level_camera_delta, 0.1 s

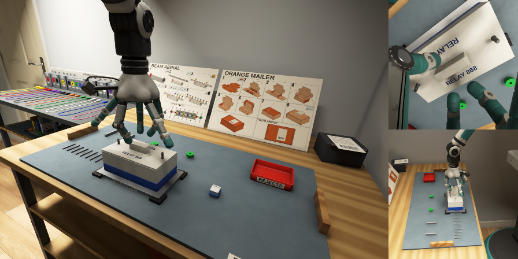R -131 200 443, 0 100 0, 42 0 91, 45, tips 0 -38 147, 113 -37 129, 16 22 147, -16 22 147, -112 -36 130. Base. Camera 338, 2 38 92, 100 -5 0

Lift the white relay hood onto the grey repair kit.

R500512498500503500488t500511500i499500500m498496500r502496500l500500500
